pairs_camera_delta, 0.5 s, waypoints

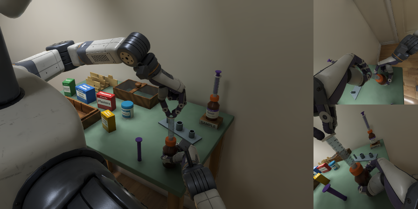R 49 166 831, -65 8 75, 68 -37 63, 45, tips 16 15 124, 24 74 125, 6 75 125, -10 43 56, -22 41 51. L 45 23 746, 1 87 50, -100 5 -8, 4, tips 16 -38 124, 24 -56 125, 6 -57 125, -10 -40 66, -21 -39 59. Base. Camera 608, 1 -87 -50

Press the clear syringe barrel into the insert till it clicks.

R: position x=+1 y=+1 z=+2 rotation rx=-0.9 ry=-0.4 rz=+0.1 grip=-16 thumb thumb_x=-1 thumb_y=+22 thumb_z=-4 index index_x=-1 index_y=-12 index_z=-2 middle middle_x=-1 middle_y=-12 middle_z=-3 ring ring_x=+1 ring_y=-1 ring_z=+1 little little_x=+1 little_y=-1 little_z=+1 | L: position x=+1 y=-10 z=-4 rotation rx=+0.4 ry=-0.5 rz=+0.8 grip=-4 thumb thumb_x=+0 thumb_y=-5 thumb_z=-1 index index_x=+0 index_y=+3 index_z=-1 middle middle_x=-1 middle_y=+3 middle_z=-1 ring ring_x=+0 ring_y=-1 ring_z=-5 little little_x=+1 little_y=-1 little_z=-5 | base forward=-1 left=+0 turn_left=+0.0
